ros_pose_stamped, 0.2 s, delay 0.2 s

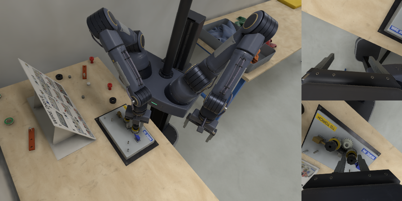R 359 72 936, 0 0 -100, -39 92 0, 38. L 241 330 994, 0 0 -100, 0 -100 0, 110. Base. Camera 835 332 1791, -59 -26 -77, -56 82 15
right_pose: {position: {x: 0.3590, y: 0.0719, z: 0.9362}, orientation: {x: 0.202, y: -0.979, z: 0.000, w: 0.003}}
right_gripper: {position: 0.0376}
left_pose: {position: {x: 0.2407, y: 0.3304, z: 0.9942}, orientation: {x: -1.000, y: 0.000, z: 0.001, w: 0.000}}
left_gripper: {position: 0.1100}
base: {forward: 0.0000, left: 0.0000, turn_left: 0.000}

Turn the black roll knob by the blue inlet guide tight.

right_pose: {position: {x: 0.3593, y: 0.0717, z: 0.9365}, orientation: {x: -0.230, y: -0.973, z: -0.001, w: 0.001}}
right_gripper: {position: 0.0196}
left_pose: {position: {x: 0.2407, y: 0.3305, z: 0.9942}, orientation: {x: -1.000, y: 0.000, z: 0.001, w: 0.000}}
